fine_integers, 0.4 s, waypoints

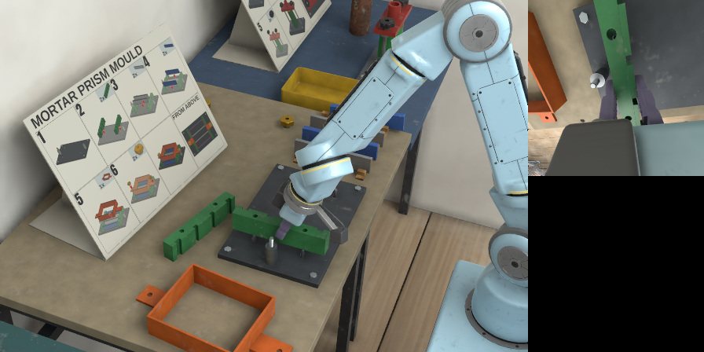R 484 83 870, 36 1 -93, 0 -100 -1, 24. Camera 102 1130 1893, 29 -72 -63, -92 -39 2
48417,8262,87004,-30842,7,-5670,2359

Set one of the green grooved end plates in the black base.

48450,8336,86296,-30951,-56,-5790,1324
